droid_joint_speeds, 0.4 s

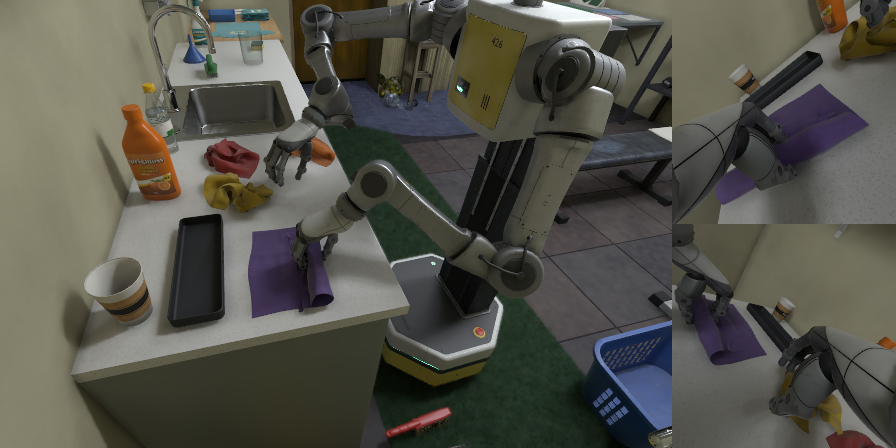R joints 74 45 -95 118 13 -56 92, 619 7 1003, 23 13 -97, 85 46 26, 50, tips 13 18 134, 25 84 135, 6 83 136, -11 84 131. L joints 19 28 -25 119 11 -86 38, 610 228 933, 8 0 -100, -100 2 -8, 16, tips 15 -29 134, 25 -60 136, 6 -64 135, -11 -68 130. Torso joints 792. Base. Camera 727 755 1505, -23 -72 -66, -96 28 3

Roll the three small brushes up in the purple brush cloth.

[0.00, 0.00, 0.00, 0.00, 0.00, 0.00, 0.00, 0.52, 0.000, 0.000, 0.000, 0.000, 0.000, 0.000, 0.000, 0.000, 0.000, 0.000, 0.000, 0.000, 0.00, 0.00, 0.00, 0.00, 0.00, 0.00, 0.00, 1.00, 0.000, -0.003, -0.002, 0.000, 0.000, 0.000, 0.000, 0.000, 0.000, 0.000, 0.000, 0.000, 0.000, 0.000, 0.000, 0.000]
